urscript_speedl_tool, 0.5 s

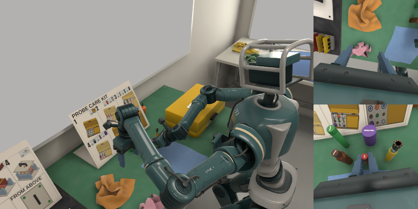R -26 908 996, -66 65 39, 50 -1 87, 14. L -103 705 685, -1 100 0, 59 1 81, 69. Base. Camera 1753, 0 56 83, 100 0 0

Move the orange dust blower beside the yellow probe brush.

speedl(in_tool([0.000, 0.000, 0.000, -0.01, -0.01, 0.00]), a=5) # right
rq_move(178) # right
speedl(in_tool([0.000, 0.000, 0.000, 0.00, 0.00, 0.00]), a=5) # left
rq_move(94) # left
set_base([0.000, 0.000, 0.000])
